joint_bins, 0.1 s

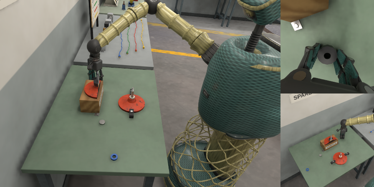R joints 124 44 39 94 -66 -64 -12, 796 -354 22, 0 0 -100, 72 -69 0, 54. Torso joints 530. Base. Camera 788 780 790, -21 -76 -61, -98 19 9

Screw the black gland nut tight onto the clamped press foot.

132 128 128 128 130 125 127 102 128 128 128 128
